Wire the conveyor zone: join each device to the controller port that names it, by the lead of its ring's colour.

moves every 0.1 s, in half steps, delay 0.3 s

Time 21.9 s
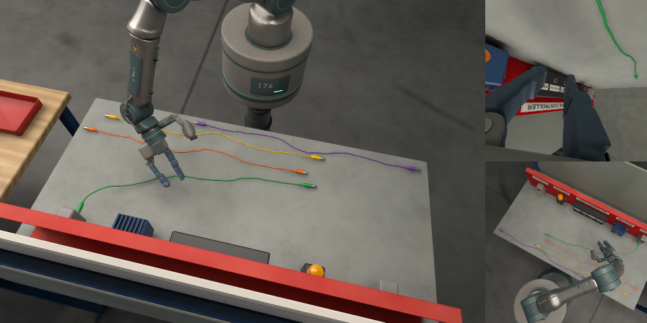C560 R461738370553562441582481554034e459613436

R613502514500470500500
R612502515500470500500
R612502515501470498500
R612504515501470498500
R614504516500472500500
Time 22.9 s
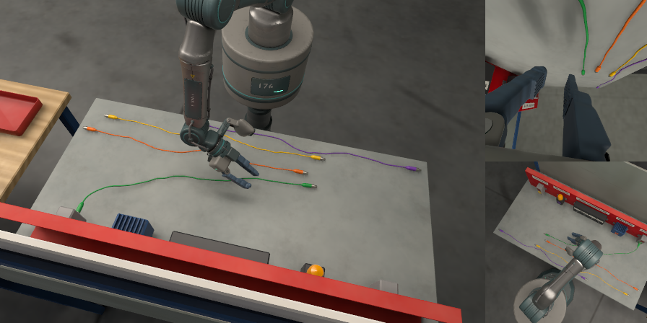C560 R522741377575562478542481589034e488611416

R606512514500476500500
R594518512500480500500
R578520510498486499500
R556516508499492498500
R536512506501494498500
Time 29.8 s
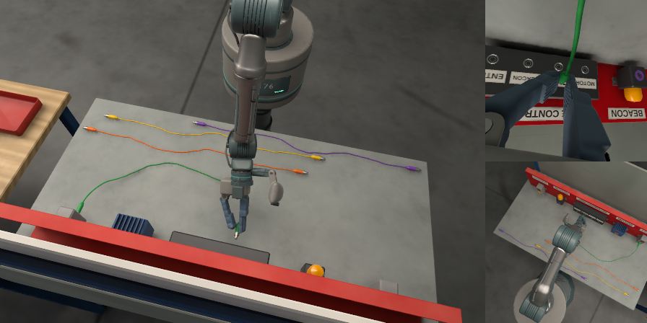C560 R503739328498561421597481482013e510609409

hold
R503496503
hold
hold
R501498502
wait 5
R499516498
R496536493
R495542490500502500500
R495536490502502501500
R496524493
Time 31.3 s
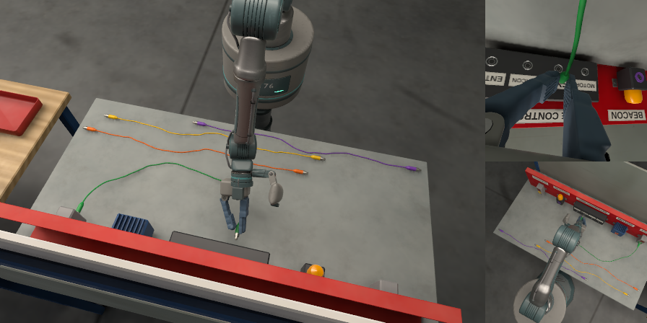C560 R502743327498561421597481483013e509613408

R497510495
R498502493
R498498491
R499496489
R499496489
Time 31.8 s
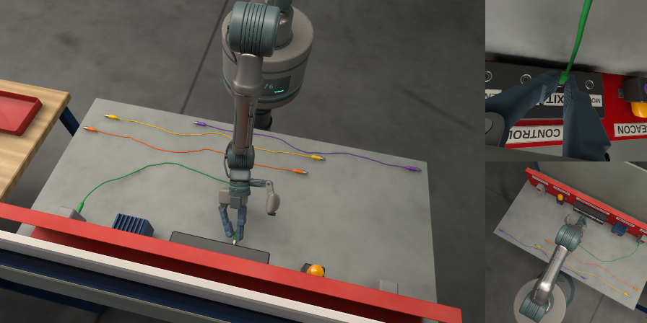C560 R501750324497562422596481482013e508619405

R498496491
R500498492
hold
hold
R501496498
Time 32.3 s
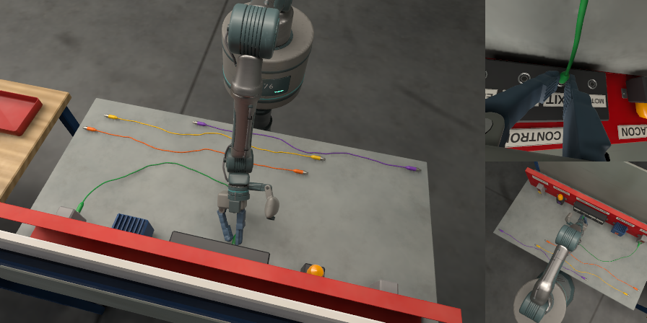C560 R500750322498562422596481482013e508620405

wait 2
R500496494
R498494491
R497494489
R498494487
R496494484
R497494482
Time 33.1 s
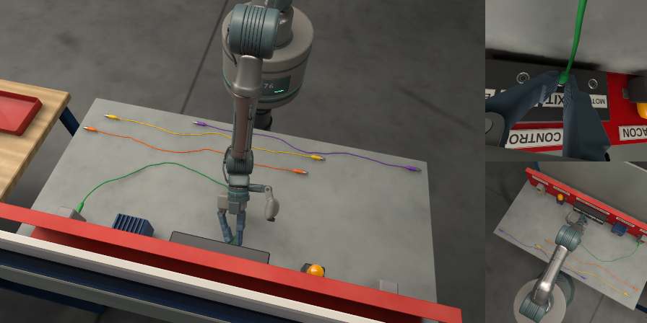C560 R500750320498563422596481482013e508620405

hold
hold
R499494498
R501494504
R500494506
hold
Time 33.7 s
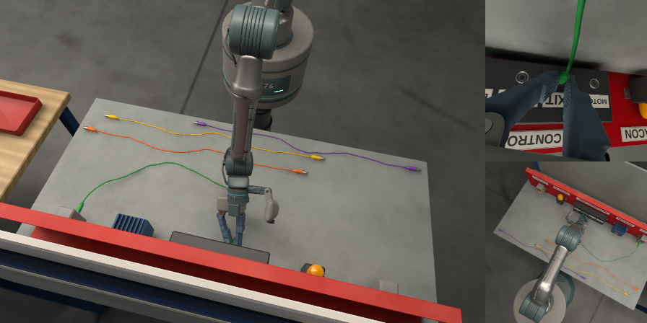C560 R500750319498563422596481482013e508621405

hold
R503496505499500502521
R503496503
hold
R503496503
hold
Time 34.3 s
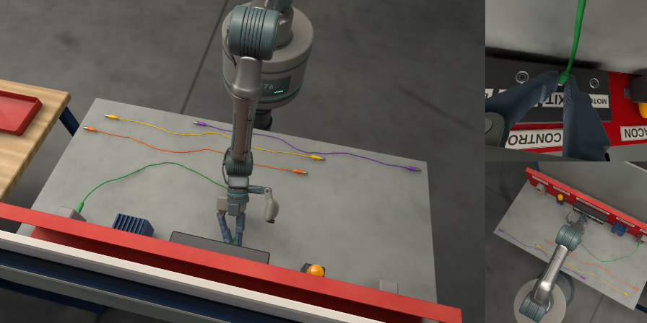C560 R500750319497562422596481482013e508621405

hold
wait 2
R505476510
R509456519500498500500
R519446541500492500500
R527452564500486500500
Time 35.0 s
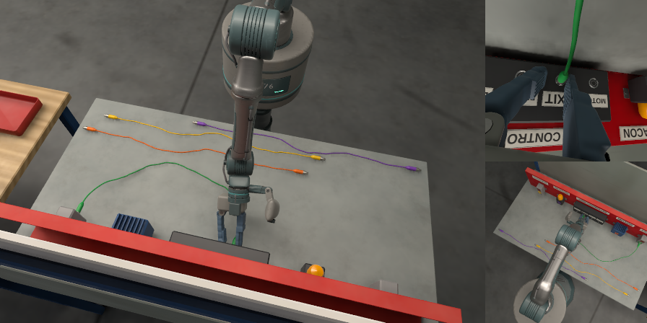C560 R501748320497562422597481482034e509619405

R533462580500478500500
R538476586500470500500
R542488579500466500500
R545496569500464500500
R545500561500462500500
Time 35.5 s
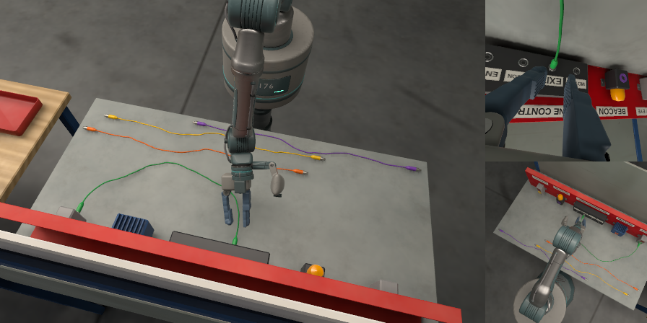C560 R508737337509562422598482497034e507605412

R544504558501462498500
R540506555502462499500
R541506553502462501500
R541506551500462500500
R541508551500462500500
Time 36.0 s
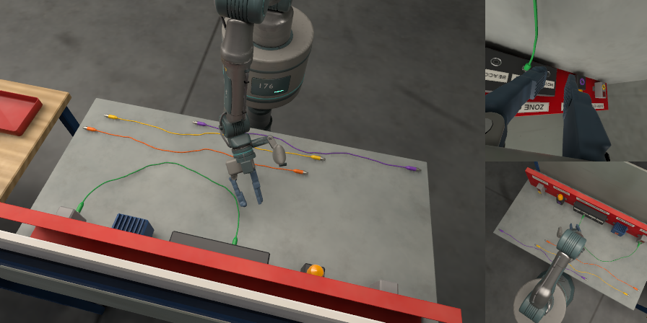C560 R518737352532562428595481527034e502604414

R541508551500462500500
R541506553502462501500
R539506553502462501500
R539506553502462501500
R539506553500462500500
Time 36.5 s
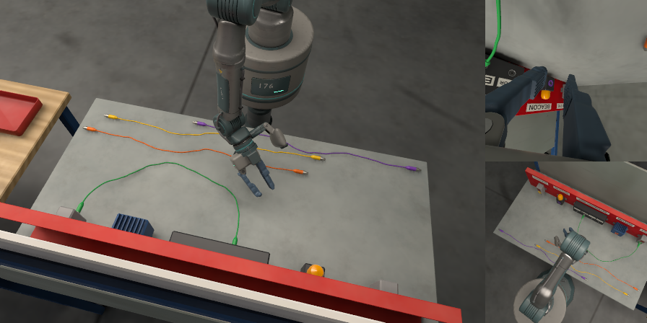C560 R529740365555562444580482557034e498605415

R539506553500464500500
R539506553502464501500
R541506553502462501500
R541508553502462501500
R543512552500464500500
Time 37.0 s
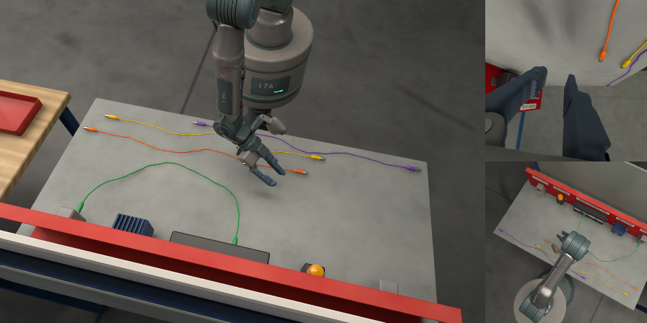C560 R539742379570563466556482581034e497607414

R544518548500468500500
R544524542500474500500
R537522529500482500500
R526516520500490500500
R514508510
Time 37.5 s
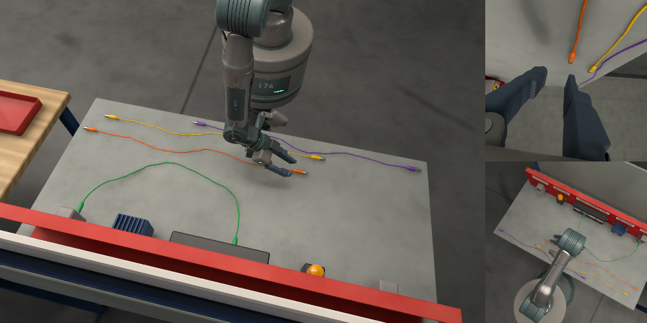C560 R550746392577563490527481594034e502610411

hold
hold
hold
hold
R516516501502498501487
R530534498
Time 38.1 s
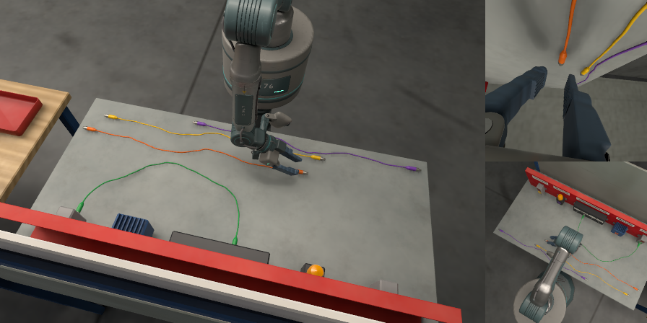C560 R555749395578563495521481596034e506614408

R530546498
R519544499
R510534503
R503522503
R499512502
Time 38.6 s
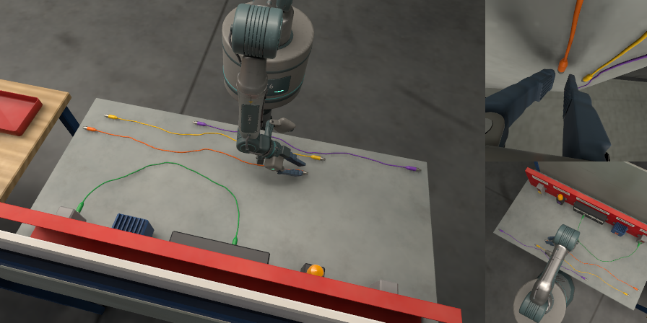C560 R560757394578563497520480596021e510620405

R499504502
hold
hold
R499502502501502502480
hold
hold
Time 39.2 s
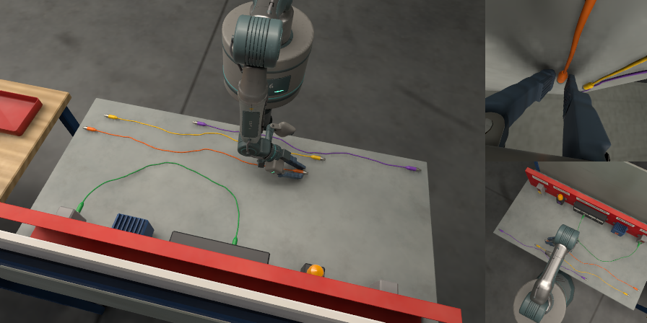C560 R560761394578563497520481596020e511626403

hold
R501500504500500500500
hold
hold
hold
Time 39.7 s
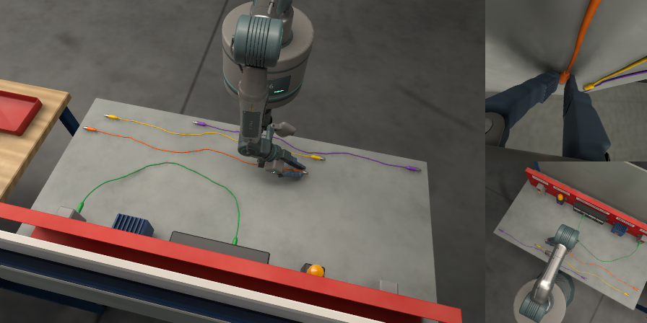C560 R560761394577563496521481596013e511625403

R497478495500506500500
R492454485500514500500
R485438473498522499500
R481436463498530499500
R477448456501534498500
R472462452501536498500
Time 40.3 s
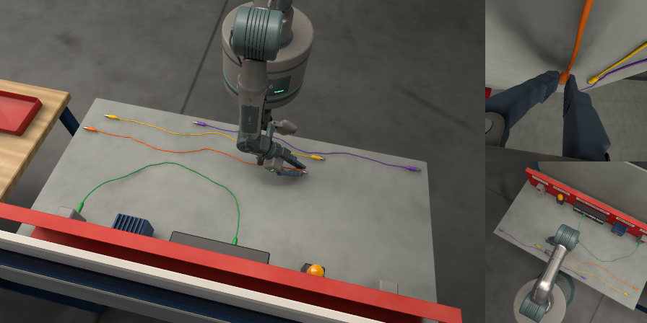C560 R558754390576563488530481594013e510618406

R471474450498538499500
R471482450498538499500
R470488452500538500500
R468490451500538500500
R470490452498538499500
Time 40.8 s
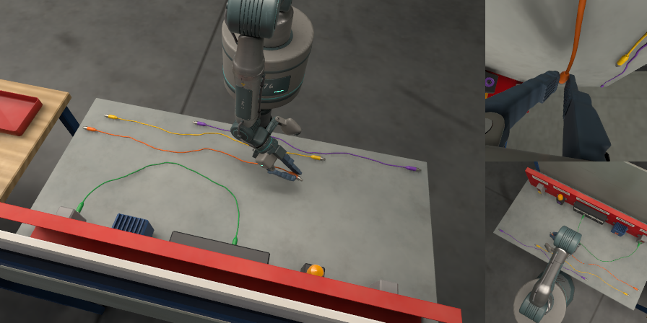C560 R552745379570563466557481580013e508610410

R470488452498538499500
R468488451500538500500
R468488451499538502500
R468488453498540501500
R468490453498540499500
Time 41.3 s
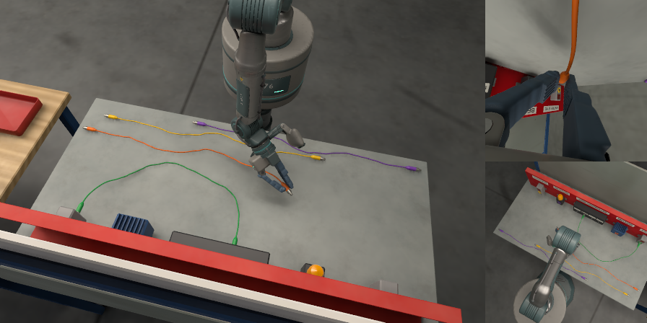C560 R543743365554563444581480556013e509608410

R468490453500538500500
R468488453499538502500
R468488453499538502500
R467490449498538499500
R464490438498538499500
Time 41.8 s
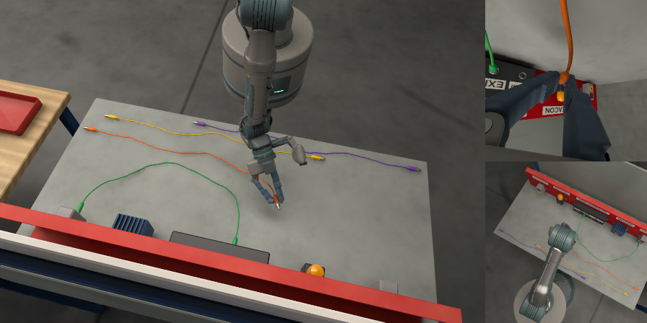C560 R533740351531563429595480524013e514606410

R462492429499536502500
R467494428501528502500
R474496432499518502500
R482498447500510500500
R490500464
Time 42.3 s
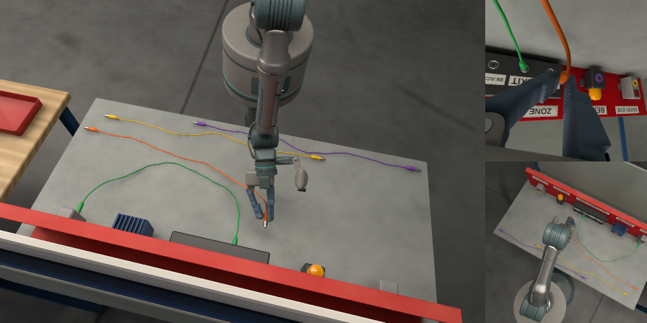C560 R523739334505563422598480490013e521606410

R497498482
R499496496498500501500
R501496502
hold
hold
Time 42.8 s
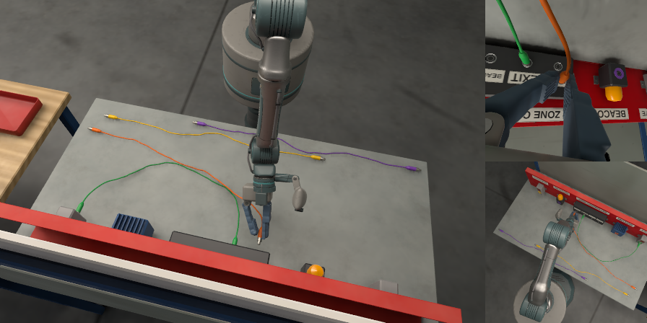C560 R520739323500563422597480484013e522609408

hold
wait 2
R498518499
R495538495502500499500
R494544492
R496538493
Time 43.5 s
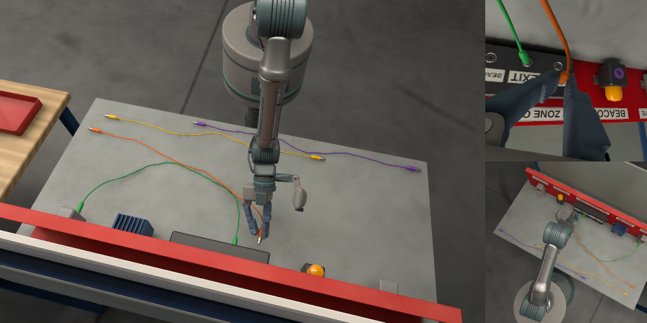C560 R520739323499562422597481484013e522609408

R497524495500502500500
R497512495
R498502493
R496498491
R497496489
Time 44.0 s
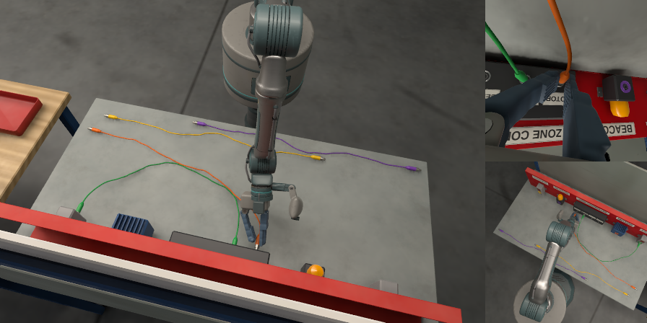C560 R518750321499563423597480483013e521619404

R499496489
R498498491
R498498493
hold
R499496496
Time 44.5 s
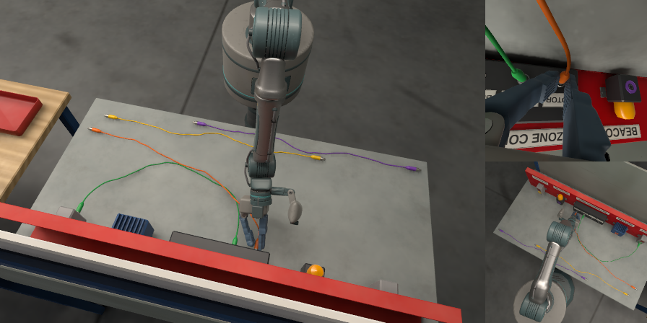C560 R518750318499563423597480483013e520620404

hold
hold
R498496493
R497496489
R498494487
R498494487
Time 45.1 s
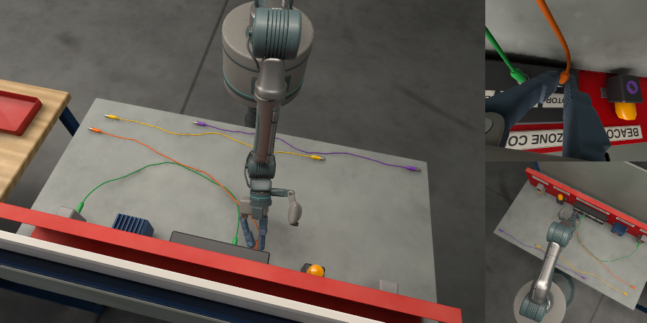C560 R517750317499564423597480483013e520621403

R497494482498500501500
R495494480
hold
hold
R495492480
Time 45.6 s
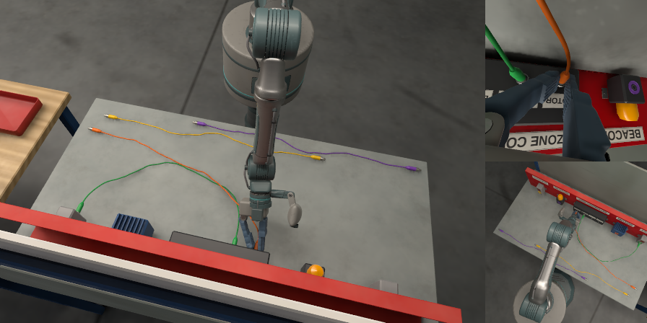C560 R517750316499565424597481483013e520621403

hold
hold
R497492482
hold
hold
R496492484
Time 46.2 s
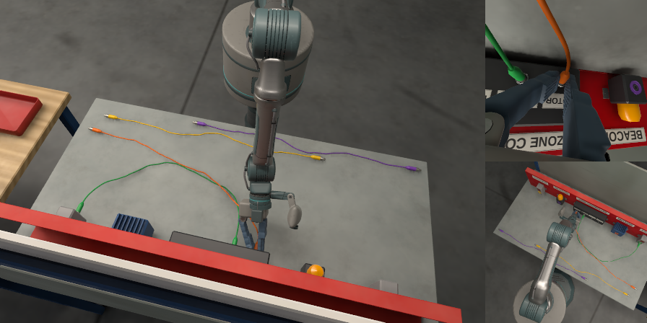C560 R517750315499565424597481483013e520621403

hold
hold
R499492496
R501494504
R502496507
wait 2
R503496505500500500521
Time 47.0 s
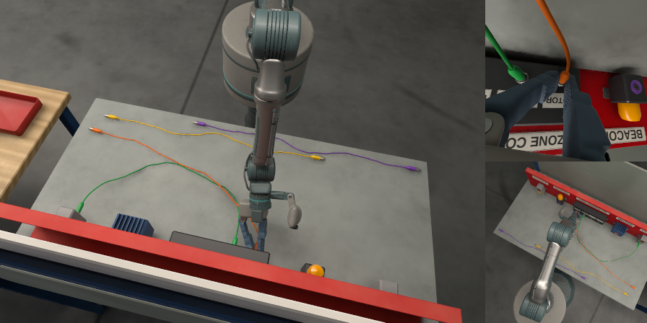C560 R517750315499564423597481483013e520621403

R503496503
hold
hold
hold
hold
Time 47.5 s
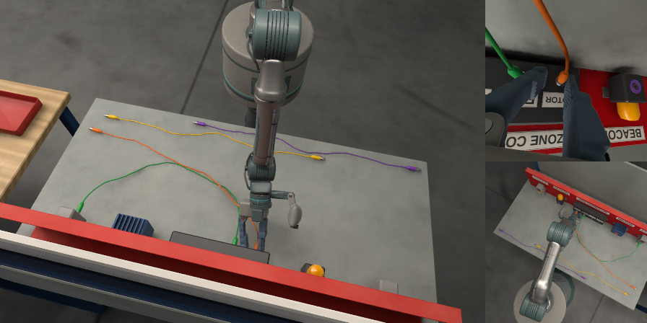C560 R517750315499563423597481483034e520621403

R501496502
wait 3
R505476510
R507454521
R493446546500506500500
R476454570500514500500
R457464583500520500500
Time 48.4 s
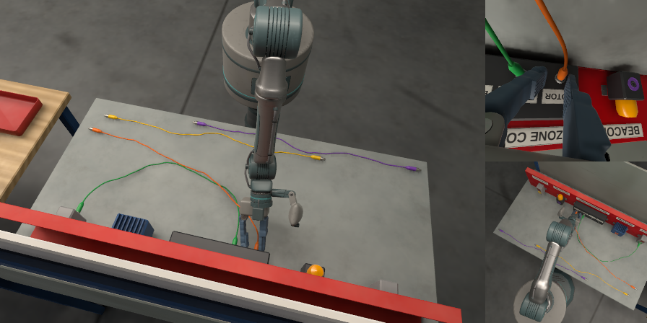C560 R518747317499563423597481483034e521619404

R445474590500524500500
R429484588500526500500
R419492581498528499500
R409498572498530499500
R404502566499532502500
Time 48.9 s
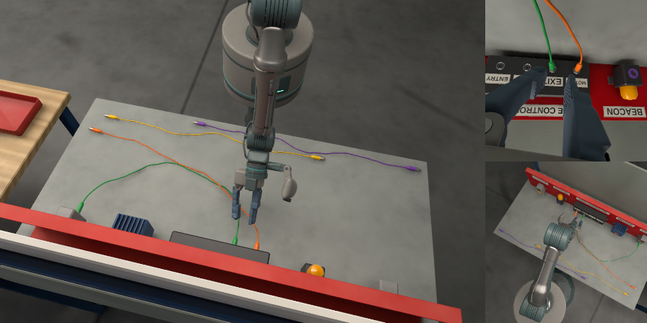C560 R508737337487564424593480468034e519605410

R403504564499532502500
R403504564499532502500
R400504565500532500500
R400504565499532502500
R402504566501532502500
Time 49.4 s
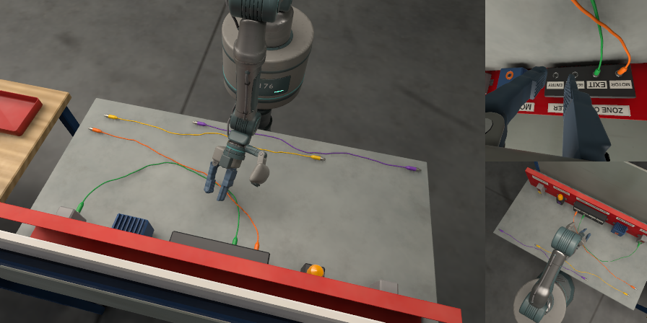C560 R483737355467563430581480444034e509602413

R403504564501532502500
R405504564499532502500
R405504564499532502500
R405502564500532500500
R405502564500532500500
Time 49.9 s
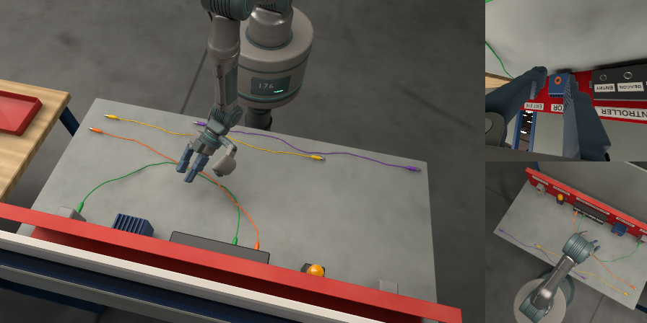C560 R454739374446563444559481422034e492604418

R405502564499532502500
R405502564499532502500
R406502567499532502500
R406502567501532502500
R406504567501532502500
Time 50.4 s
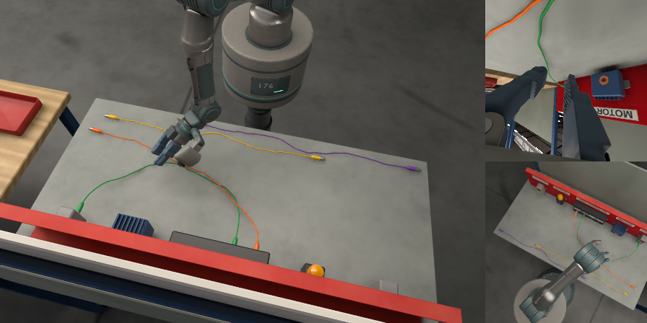C560 R430741389433562459537480409034e480605423

R407502565500530500500
R407502565500530500500
R408502565499532502500
R410502566501532502500
R408502565501530502500
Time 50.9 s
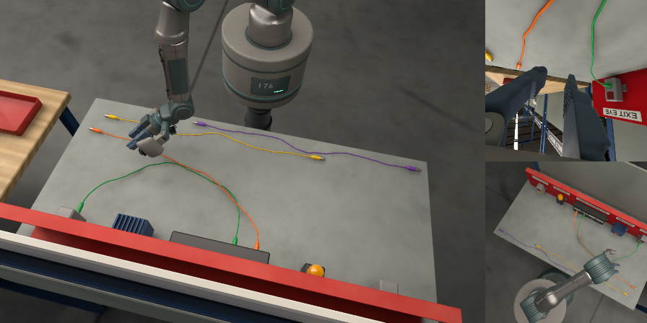C560 R404742406424562480510481402034e467608432

R408506565499528502500
R411512564500526500500
R422516555500522500500
R437518544499516502500
R458516532501510502500
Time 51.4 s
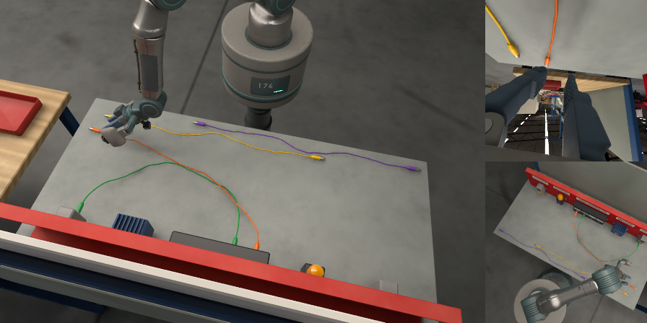C560 R379745424421562502482481403034e455613440

R473510521
R487504509500502500500
hold
R501496502
hold
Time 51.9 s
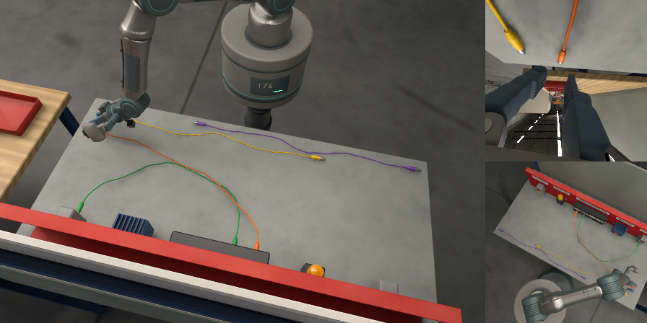C560 R365749433422561511472481406034e447621446

R501496502
hold
R495506503499500502487
R483524508
R478538510
R483544508
R493536504
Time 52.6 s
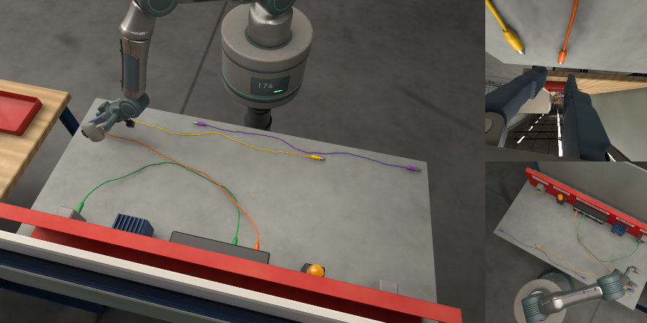C560 R365750433422561511472481406034e446623446

R499526502
R501514502
R503506503
R501500502
hold
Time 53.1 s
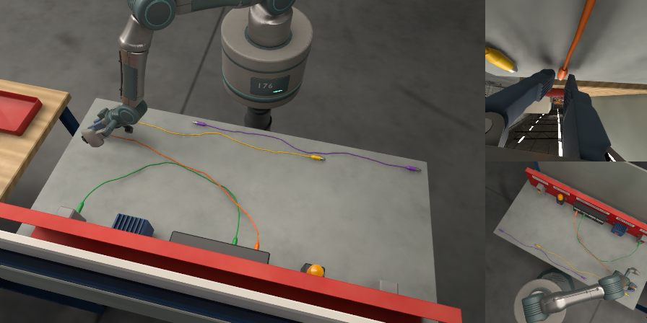C560 R360760434422561511472481406021e443633447

hold
R502500501500500500480
hold
hold
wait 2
R501498502
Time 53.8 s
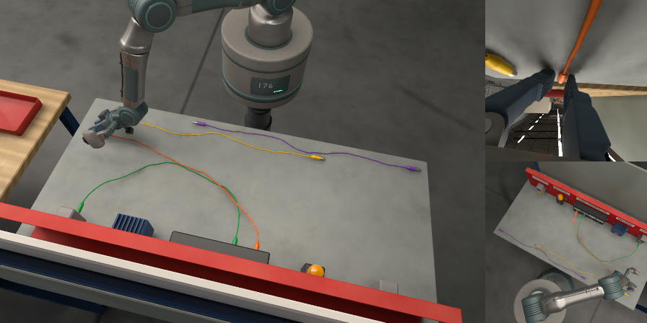C560 R361761434422561512472481406021e443634446

hold
hold
R504476493500494500500
R506452481500486500500
R510432463502476501500
R514430446502470501500
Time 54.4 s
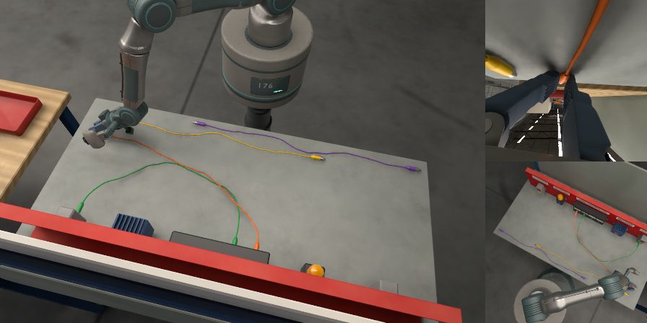C560 R361762434422561511472481406013e443634446

R517444426502466501500
R520462410502462499500
R522474402502462499500
R524476403502462501500
R527478406501460502500
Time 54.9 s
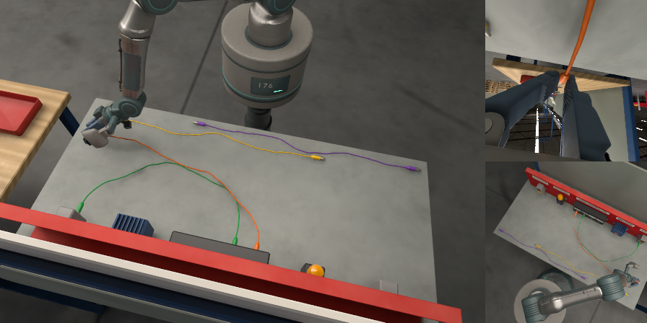C560 R364746419421561492497483401013e447621447

R530480409500460500500
R537482415500460500500
R542482425502460501500
R548484433502462501500
R554486441500462500500
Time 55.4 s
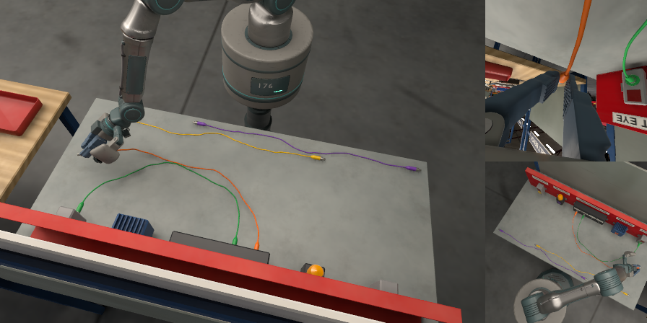C560 R372741390430561463536486408013e452617442

R562488449499460502500
R568490457501460502500
R575492463502462501500
R580492469500462500500
R586494477500460500500
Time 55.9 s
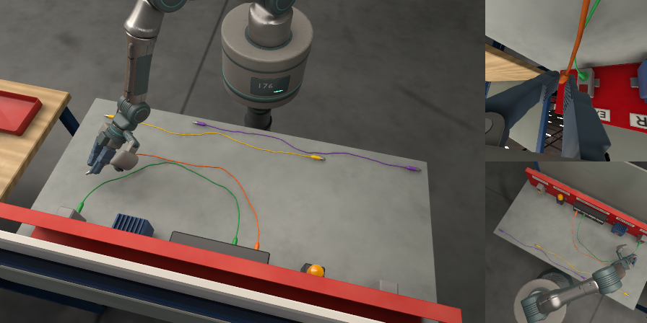C560 R385738375444561444564488424013e454614440

R590496482500460500500
R592496485499460502500
R590496482499460502500
R589498473500462500500
R582498459500464500500
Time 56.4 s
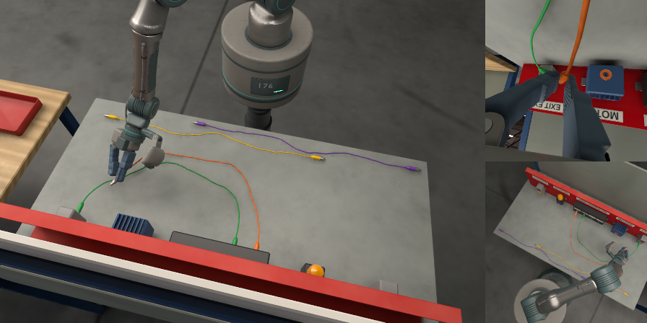C560 R409737367469561427588490454013e458610439

R560500444499470502500
R533502437499480502500
R514500446500490500500
R504498464500496500500
R501496484
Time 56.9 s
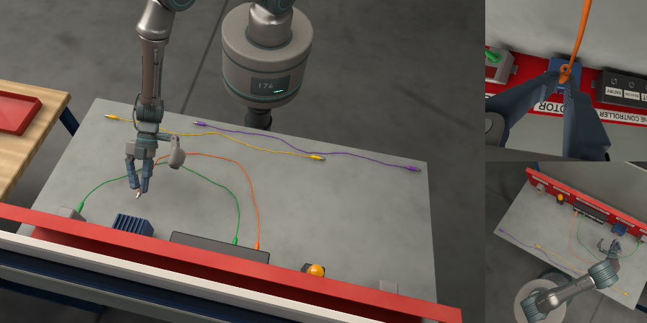C560 R426738356489561422598491480013e461611436

hold
hold
hold
hold
hold
R500518500500498500500
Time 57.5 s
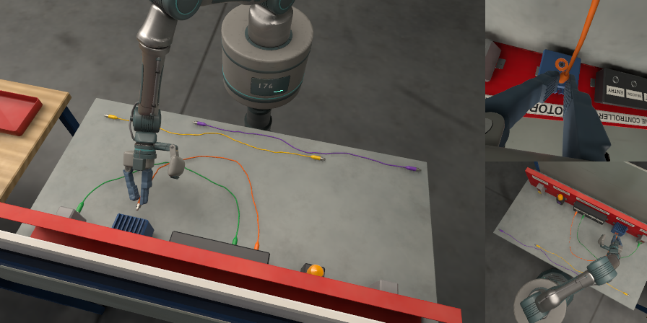C560 R427738349492561421598491483013e462614432

R499540496
R498548493501498498500
R500540492
R500526494502500501500
R500512494
R500502494
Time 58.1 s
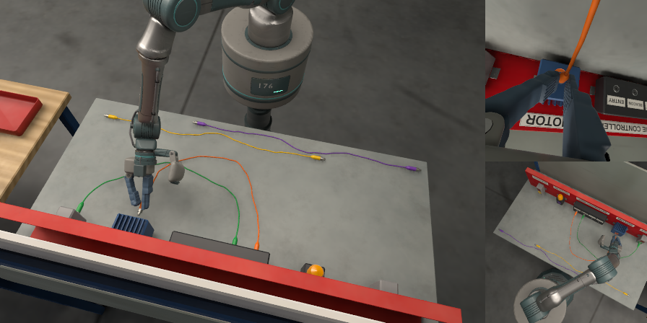C560 R426748347494562422598490485013e460623430

R500498492
R501496490
R499496489
R499496489
R500496492
